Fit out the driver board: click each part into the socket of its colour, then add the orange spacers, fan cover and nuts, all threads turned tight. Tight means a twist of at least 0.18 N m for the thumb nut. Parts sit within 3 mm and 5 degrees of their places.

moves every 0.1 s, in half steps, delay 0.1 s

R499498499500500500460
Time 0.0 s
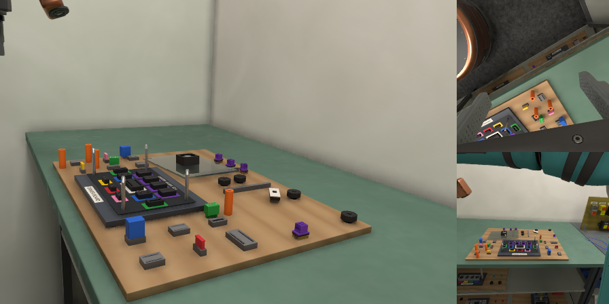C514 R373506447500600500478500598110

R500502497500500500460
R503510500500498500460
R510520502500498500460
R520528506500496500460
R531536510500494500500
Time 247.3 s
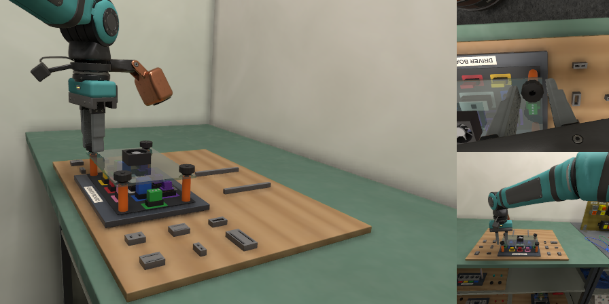C514 R432547425500600499427501568033

R500496497501354501500
R500496497501354501500
R500496497500356500500
R499498499500356500500
R499498499500356500500
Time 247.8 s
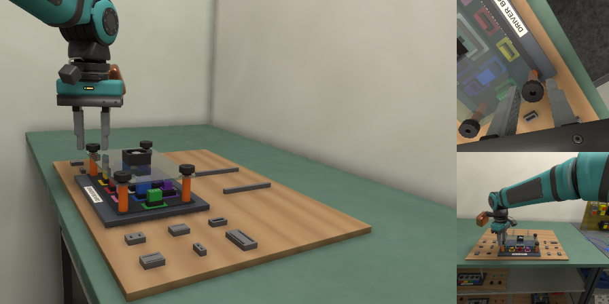C514 R432547424500600500403500474033

R499498499500356500500
R499498499500356500500
R499498499500354500500
R499498499499362501500
R499496499499400501500
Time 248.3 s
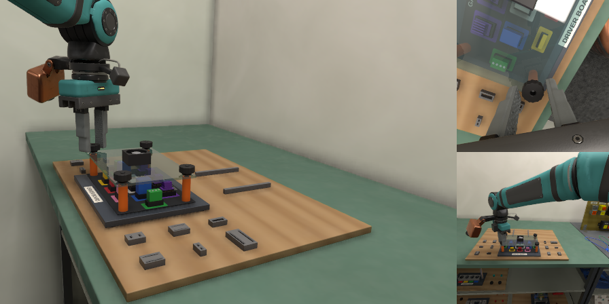C514 R432547425501600500470500405033

R499496499499444501500
hold
R497498497500496500481
hold
hold
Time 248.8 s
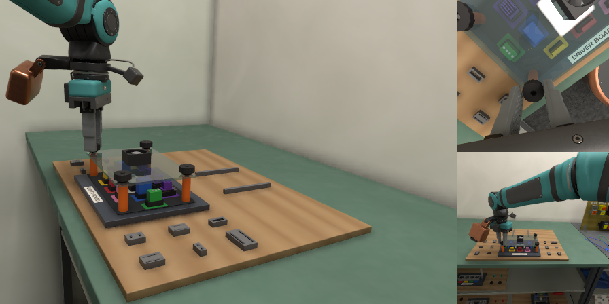C514 R432547424500600500504500400025

R499498499
R499498499500508500500
R499498499501544499500
R499498499501588499500
R499498499501624499500
R499498499501640499500
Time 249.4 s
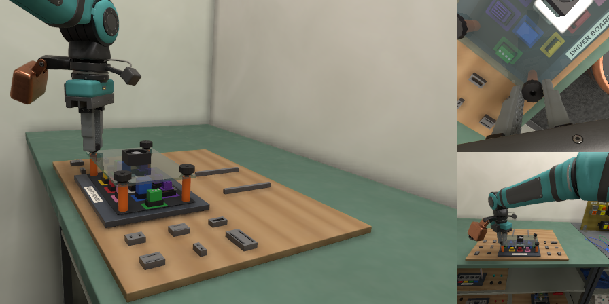C514 R432547424500600499485499401025

R499498499501644499500
R499498499501646499500
R499498499501646499500
R499498499501646499500
R499498499501644499500
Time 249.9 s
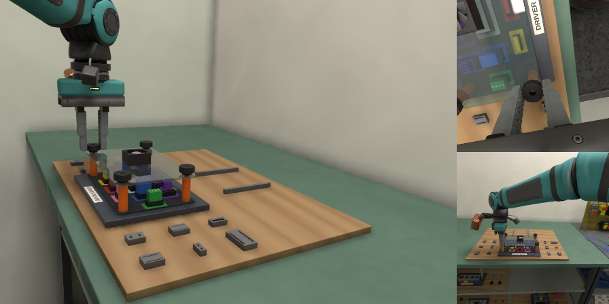C514 R432547424500600500409500458025

R499498499500644500500
R499498499499644499500
R499498499499646499500
R499498499499646499500
R499498499499646499500
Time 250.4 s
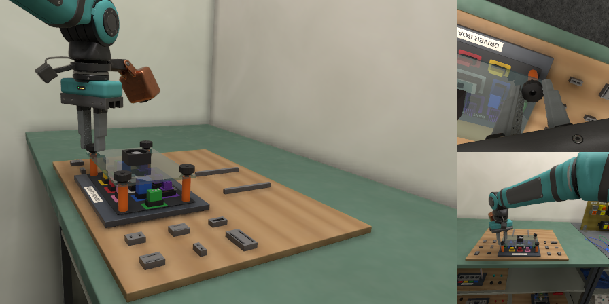C514 R432547424500600500416500554025

R499498499499644499500
R499498499499644499500
R497498497499644499500
R497496497500646500500
R499496499500646500500
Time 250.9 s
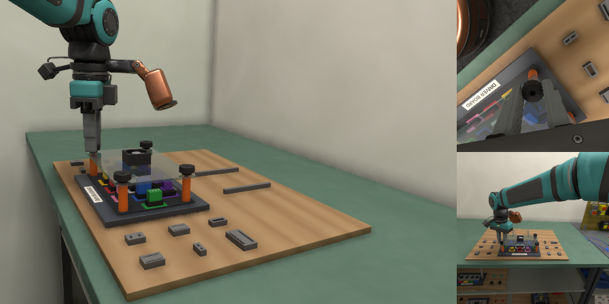C514 R432547424500600500501500600025

R499496499500646500500
R499496499499646501500
R499496499500646500500
R499496499500646500500
R499496499500638500500
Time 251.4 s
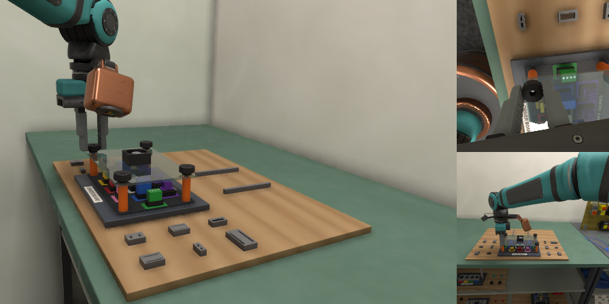C514 R432548424500600500585500552025

R499496499500600500500
hold
hold
hold
hold
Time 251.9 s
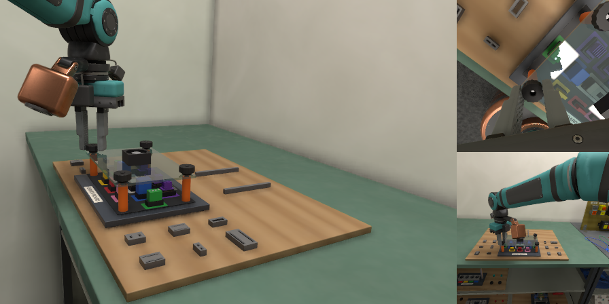C514 R432548424501600500600499491025

hold
R499496499500500500510
R499496499500500500509
hold
hold
R497498497500476500500
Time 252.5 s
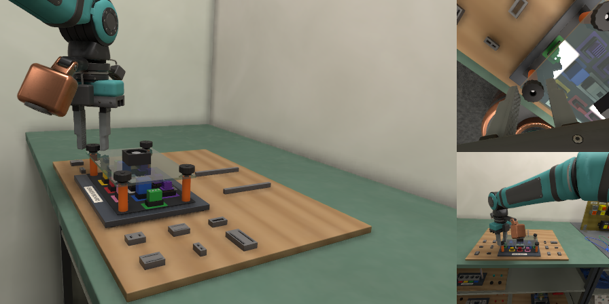C514 R432547425500600500600500490034

R497498497500434500500
R497498497500392500500
R500498497500366500500
R500498497500358500500
R499498499500356500500
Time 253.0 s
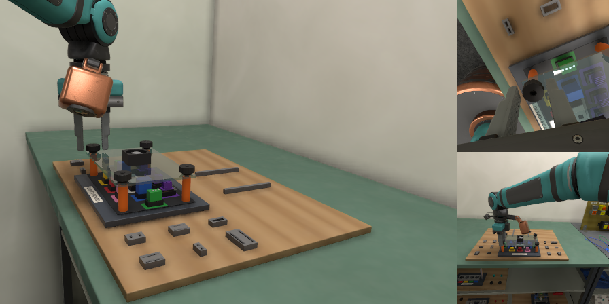C514 R432547424500600500589500545034

R499498499500356500500
R499496499500354500500
R499496499500354500500
R497496497500354500500
R497498497501356499500
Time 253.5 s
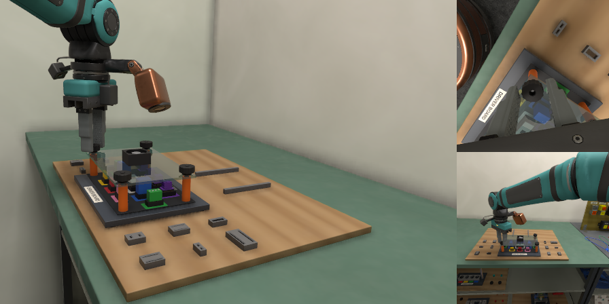C514 R432547425500600499509501600034

R497498497501356499500
R500498497503356500500
R500498497500356500500
R500498497500356500500
R499498499500354500500
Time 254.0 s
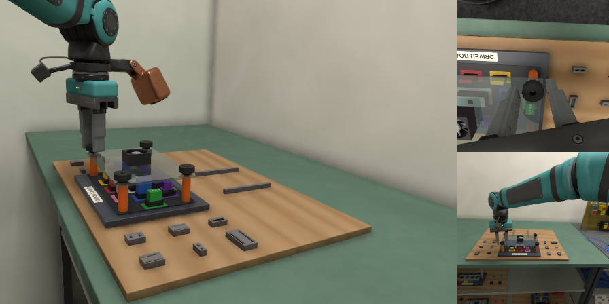C514 R432547424500600500421500561034

R499496499500354500500
R499496499501354501500
R499496499500356500500
R499498499500356500500
R499498499500356500500
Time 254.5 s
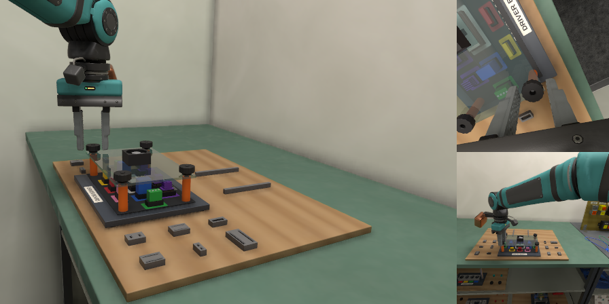C514 R432547424500600500406500466034

R499498499499356501500
R500498497499356501500
R500498497499354501500
R497498497500378500500
R497496497500422500500
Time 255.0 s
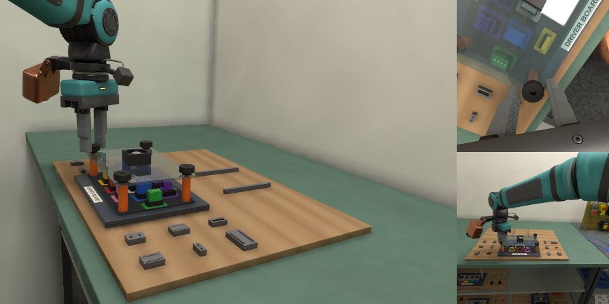C514 R432547424500600500479500402034

R497496497500464500500
hold
R499498499500498500480
hold
hold
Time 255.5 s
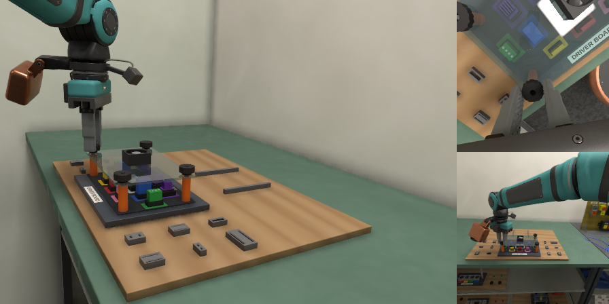C514 R431547424500600500503500400025

hold
R499498499500524500500
R499498499500568500500
R499498499500608500500
R499498499500634500500
R499498499500640500500
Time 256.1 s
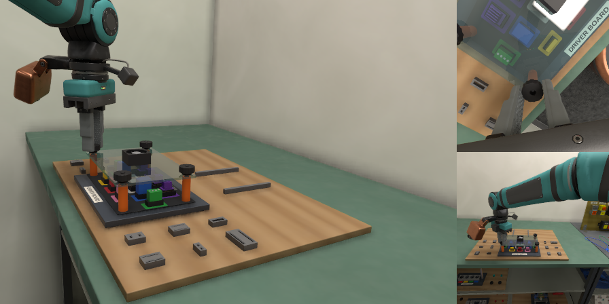C514 R431547424500600500476500403025

R499498499500642500500
R499498499500642500500
R499498499500644500500
R499498499500644500500
R499498499500644500500
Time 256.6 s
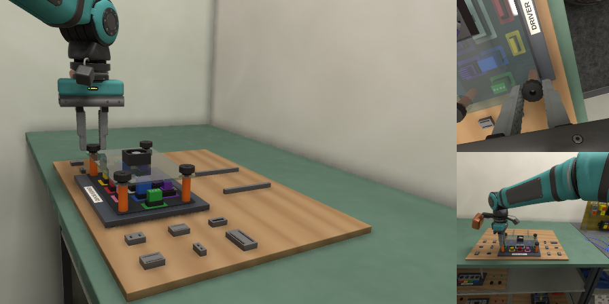C514 R432547424500600500406500466025

R499498499500644500500
R499498499500644500500
R499498499500644500500
R499498499500644500500
R499498499500644500500
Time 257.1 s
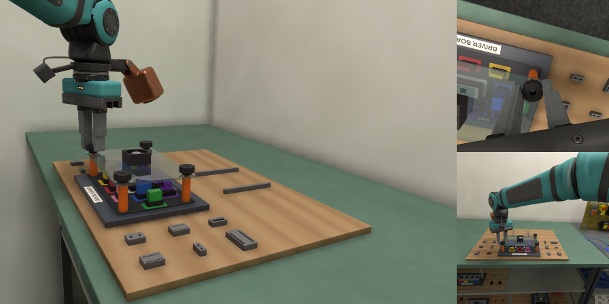C514 R432547424500600500421500561025

R499498499500644500500
R499498499500642500500
R499498499500642500500
R499496499500642500500
R499496499500644500500
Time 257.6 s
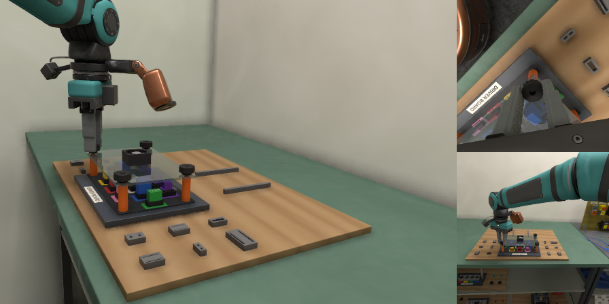C514 R432547424500600500508500600025

R499496499500644500500
R499496499500644500500
R499496499500632500500
R499496499500610500500
R499496499500578500500
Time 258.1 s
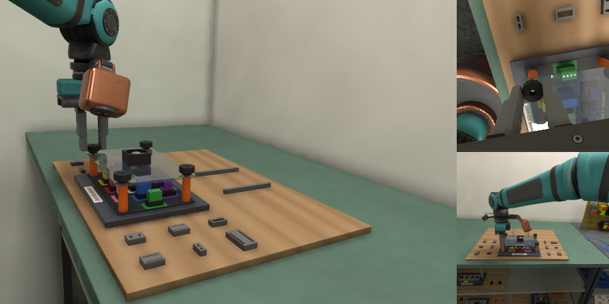C514 R432548424500600500588500548025

R499496499500544500500
hold
R499496499500508500500
hold
hold
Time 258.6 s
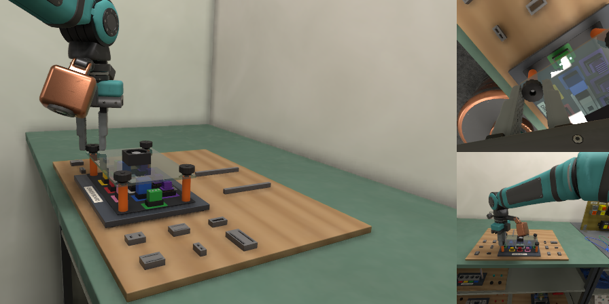C514 R432547424500600500599500516025

hold
R499496499500500500511
hold
hold
hold
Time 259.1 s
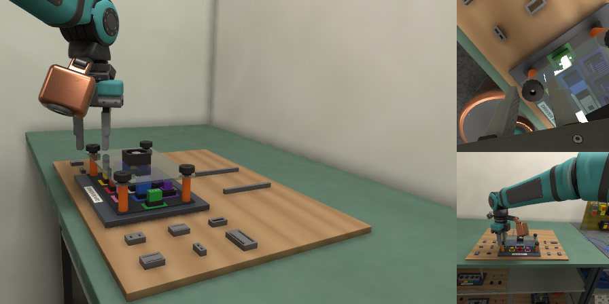C514 R432547424500600500599500515036

hold
R499486499
R499472499
R499450499
R497434497
R497418497
R497412497
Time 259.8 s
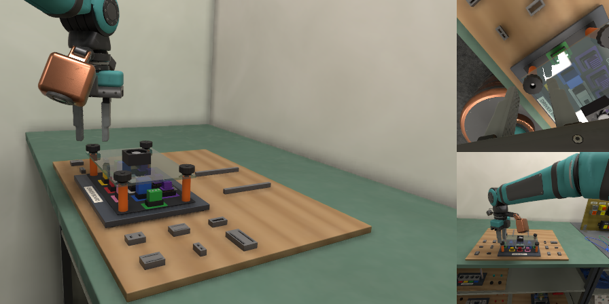C514 R432542425500600500599500515036

R499412499
R499422499
R500438497
R500454497
R499470499
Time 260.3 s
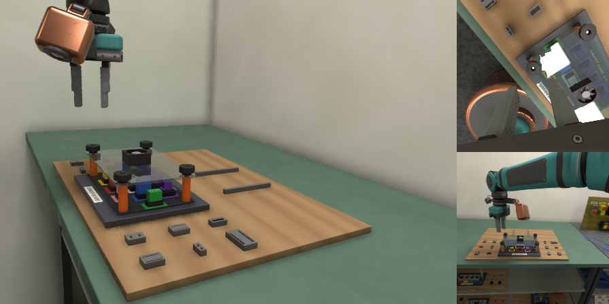C514 R431526424500600500599500515036

R497484497
hold
hold
hold
hold
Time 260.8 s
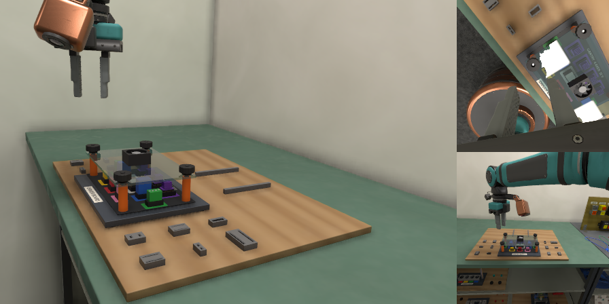C514 R431522424500600500599500515036

hold
hold
hold
hold
hold
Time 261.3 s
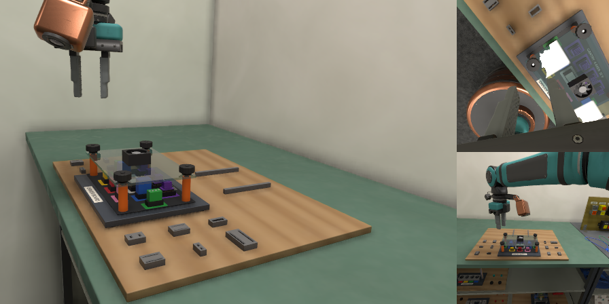C514 R431522424500600500599500515036

done
